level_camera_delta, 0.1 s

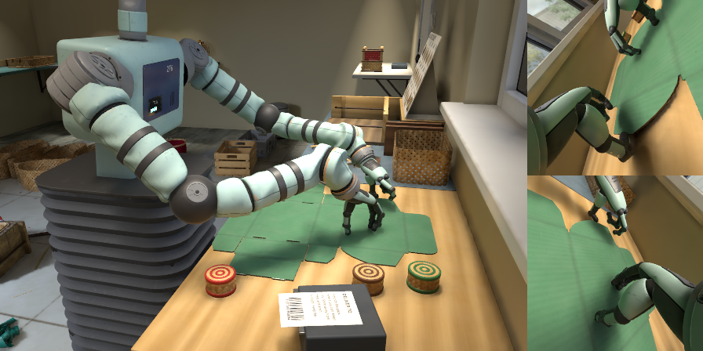R 215 465 878, 1 100 0, 93 -1 36, 51, tips 13 7 104, 18 70 105, 3 71 105. L 313 464 1030, 35 93 -14, -37 27 89, 31, tips 14 -9 91, 13 -69 91, 5 -36 63. Base. Camera 1279, -1 35 94, 100 2 0

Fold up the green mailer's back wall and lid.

R499508499500500499498t501501500i500501500m501500500 L500495497494500499498t503498499m500500499 B500500500
